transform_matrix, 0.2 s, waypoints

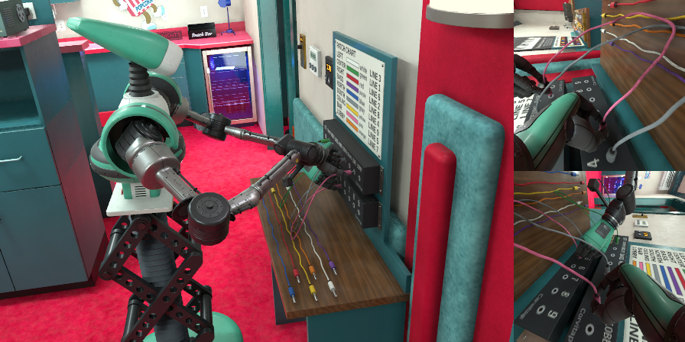R 585 -137 1045, 80 0 -61, -1 100 0, 4, tips 15 33 123, 16 61 124, 6 44 70, -10 40 63, -21 40 57. L 598 -1 932, 80 0 -61, 0 100 0, 1, tips 17 -35 124, 17 -57 125, 6 -45 63, -10 -43 56, -22 -42 51. Base. Camera 217 -1347 1638, 8 91 -41, 99 -13 -8
right matrix: -0.606 -0.005 0.795 0.585 -0.006 1.000 0.003 -0.137 -0.795 -0.003 -0.606 1.045; gripper: 0.004; thumb: 0.015 0.033 0.123; index: 0.016 0.061 0.124; middle: 0.006 0.044 0.070; ring: -0.010 0.040 0.063; little: -0.021 0.040 0.057
left matrix: -0.605 -0.001 0.796 0.598 -0.003 1.000 -0.001 -0.001 -0.796 -0.003 -0.605 0.932; gripper: 0.001; thumb: 0.017 -0.035 0.124; index: 0.017 -0.057 0.125; middle: 0.006 -0.045 0.063; ring: -0.010 -0.043 0.056; little: -0.022 -0.042 0.051
base: 0.000 0.000 0.000

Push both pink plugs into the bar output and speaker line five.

right matrix: -0.607 -0.006 0.795 0.588 -0.005 1.000 0.003 -0.137 -0.795 -0.003 -0.607 1.044; gripper: 0.003; thumb: 0.015 0.034 0.123; index: 0.016 0.060 0.124; little: -0.021 0.039 0.056
left matrix: -0.606 -0.003 0.795 0.600 -0.003 1.000 0.001 0.000 -0.795 -0.002 -0.606 0.930; thumb: 0.019 -0.060 0.113; index: 0.021 -0.033 0.112; middle: 0.006 -0.045 0.064; ring: -0.011 -0.043 0.056; little: -0.021 -0.041 0.051
base: 0.000 0.000 0.001
